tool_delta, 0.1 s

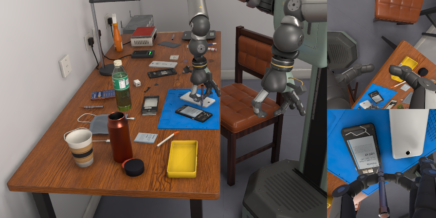R 106 709 1301, 4 100 -3, 73 -1 69, 5, tips 0 -13 129, 23 81 144, 0 10 131, -23 81 144. L 266 552 884, -17 98 -8, -91 -18 -37, 26, tips 0 23 129, 23 -102 129, 0 -21 131, -23 -102 129. Base. Camera 770, -4 49 87, 100 8 0

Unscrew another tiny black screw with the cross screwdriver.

R503500502497499440495t500521483i500501500m500466468r500501500 L500500500500500500501t500501500i500500500m500500500 B500500500
